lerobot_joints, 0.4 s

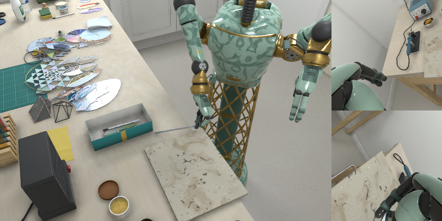R joints 145 4 27 114 -116 -14 76, 435 -56 102, 22 -23 -95, 71 70 0, 0, tips 1 42 99, 16 33 100, 6 38 52. L joints 171 34 27 102 -55 -54 36, 416 204 266, 0 0 -100, -100 0 0, 81, tips 13 10 103, 18 -89 104, 3 -89 105. Torso joints 711. Camera 1049 78 791, -66 -27 -70, -36 93 -3
{"right_j1.pos": 145.2, "right_j2.pos": 3.8, "right_j3.pos": 26.8, "right_j4.pos": 114.0, "right_j5.pos": -116.4, "right_j6.pos": -14.4, "right_j7.pos": 75.6, "right_grip.pos": 0, "right_thumb_x.pos": 1.4, "right_thumb_y.pos": 42.5, "right_thumb_z.pos": 99.5, "right_index_x.pos": 16.3, "right_index_y.pos": 33.3, "right_index_z.pos": 100.3, "right_middle_x.pos": 5.6, "right_middle_y.pos": 37.8, "right_middle_z.pos": 52.4, "left_j1.pos": 170.6, "left_j2.pos": 33.7, "left_j3.pos": 26.7, "left_j4.pos": 101.6, "left_j5.pos": -55.2, "left_j6.pos": -54.4, "left_j7.pos": 36.0, "left_grip.pos": 100, "left_thumb_x.pos": 12.7, "left_thumb_y.pos": 10.3, "left_thumb_z.pos": 103.3, "left_index_x.pos": 17.8, "left_index_y.pos": -89.0, "left_index_z.pos": 104.3, "left_middle_x.pos": 3.5, "left_middle_y.pos": -89.5, "left_middle_z.pos": 105.3, "t1.pos": 711.4}

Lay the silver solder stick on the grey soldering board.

{"right_j1.pos": 128.8, "right_j2.pos": 14.2, "right_j3.pos": 33.4, "right_j4.pos": 112.5, "right_j5.pos": -127.7, "right_j6.pos": -18.8, "right_j7.pos": 79.6, "right_grip.pos": 0, "right_thumb_x.pos": 13.4, "right_thumb_y.pos": 47.1, "right_thumb_z.pos": 98.9, "right_index_x.pos": 16.4, "right_index_y.pos": 31.2, "right_index_z.pos": 100.2, "right_middle_x.pos": 5.6, "right_middle_y.pos": 37.6, "right_middle_z.pos": 52.5, "left_j1.pos": 171.1, "left_j2.pos": 34.1, "left_j3.pos": 26.5, "left_j4.pos": 102.0, "left_j5.pos": -55.3, "left_j6.pos": -54.5, "left_j7.pos": 35.9, "left_grip.pos": 100, "left_thumb_x.pos": 12.7, "left_thumb_y.pos": 10.3, "left_thumb_z.pos": 103.3, "left_index_x.pos": 17.8, "left_index_y.pos": -89.0, "left_index_z.pos": 104.3, "left_middle_x.pos": 3.5, "left_middle_y.pos": -89.5, "left_middle_z.pos": 105.3, "t1.pos": 711.4}
